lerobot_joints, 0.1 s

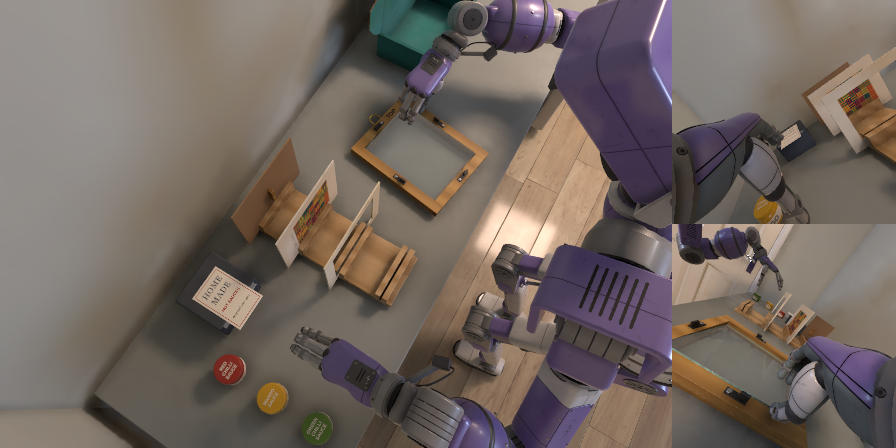R joints 76 54 -44 97 110 -62 -56, 512 -148 863, 6 31 -95, 19 93 32, 35, tips 15 21 124, 23 72 125, 6 72 125, -10 40 66. L joints 14 36 55 137 63 -77 -2, 397 413 954, 42 0 -91, -91 0 -42, 96, tips 15 12 123, 21 -106 124, 4 -106 125, -13 -107 122. Torso joints 350. Base. Camera 336 469 1806, 19 -29 -94, -86 -51 -2
{"right_j1.pos": 76.2, "right_j2.pos": 53.8, "right_j3.pos": -44.3, "right_j4.pos": 96.6, "right_j5.pos": 109.6, "right_j6.pos": -62.4, "right_j7.pos": -56.1, "right_grip.pos": 37, "right_thumb_x.pos": 15.0, "right_thumb_y.pos": 21.4, "right_thumb_z.pos": 124.2, "right_index_x.pos": 23.3, "right_index_y.pos": 71.7, "right_index_z.pos": 125.2, "right_middle_x.pos": 6.1, "right_middle_y.pos": 71.6, "right_middle_z.pos": 125.4, "right_ring_x.pos": -9.9, "right_ring_y.pos": 39.7, "right_ring_z.pos": 65.8, "left_j1.pos": 14.3, "left_j2.pos": 35.5, "left_j3.pos": 54.8, "left_j4.pos": 136.9, "left_j5.pos": 62.6, "left_j6.pos": -77.4, "left_j7.pos": -2.0, "left_grip.pos": 100, "left_thumb_x.pos": 15.1, "left_thumb_y.pos": 12.0, "left_thumb_z.pos": 123.1, "left_index_x.pos": 21.1, "left_index_y.pos": -105.7, "left_index_z.pos": 124.2, "left_middle_x.pos": 4.0, "left_middle_y.pos": -106.2, "left_middle_z.pos": 125.3, "left_ring_x.pos": -12.6, "left_ring_y.pos": -106.9, "left_ring_z.pos": 121.5, "t1.pos": 349.9, "forward.pos": 0.0, "left.pos": 0.0, "turn_left.pos": 0.0}

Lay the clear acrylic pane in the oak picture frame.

{"right_j1.pos": 78.0, "right_j2.pos": 54.3, "right_j3.pos": -45.6, "right_j4.pos": 97.2, "right_j5.pos": 110.4, "right_j6.pos": -62.0, "right_j7.pos": -55.1, "right_grip.pos": 37, "right_thumb_x.pos": 14.9, "right_thumb_y.pos": 21.8, "right_thumb_z.pos": 124.5, "right_index_x.pos": 22.7, "right_index_y.pos": 71.5, "right_index_z.pos": 125.4, "right_middle_x.pos": 6.0, "right_middle_y.pos": 71.7, "right_middle_z.pos": 125.4, "right_ring_x.pos": -10.0, "right_ring_y.pos": 39.3, "right_ring_z.pos": 65.9, "left_j1.pos": 14.2, "left_j2.pos": 35.3, "left_j3.pos": 54.7, "left_j4.pos": 136.8, "left_j5.pos": 62.5, "left_j6.pos": -77.2, "left_j7.pos": -2.2, "left_grip.pos": 100, "left_thumb_x.pos": 15.0, "left_thumb_y.pos": 12.0, "left_thumb_z.pos": 123.1, "left_index_x.pos": 21.1, "left_index_y.pos": -105.6, "left_index_z.pos": 124.2, "left_middle_x.pos": 4.0, "left_middle_y.pos": -106.2, "left_middle_z.pos": 125.3, "left_ring_x.pos": -12.6, "left_ring_y.pos": -106.9, "left_ring_z.pos": 121.5, "t1.pos": 351.2, "forward.pos": -0.1, "left.pos": 0.2, "turn_left.pos": 0.0}
